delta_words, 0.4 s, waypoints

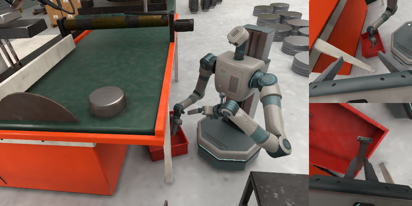R 66 1341 1323, -21 96 -16, 52 -3 -85, 25. L 210 809 943, -45 63 63, 89 40 23, 128. Camera 1612, -5 60 80, 100 8 0

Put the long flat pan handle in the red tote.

R left 80 down 96 away 105 cw 3 tipleft 2 close 10 L right 0
